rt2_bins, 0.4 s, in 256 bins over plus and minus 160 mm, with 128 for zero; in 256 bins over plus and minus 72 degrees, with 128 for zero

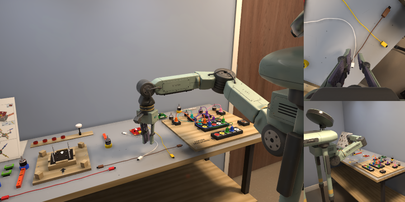R 627 335 71, 0 -1 -100, -84 -54 0, 19. Base. Camera -175 632 539, 88 -35 -31, -39 -92 -5

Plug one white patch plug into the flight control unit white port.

0 118 150 118 128 128 122 214 128 128 128
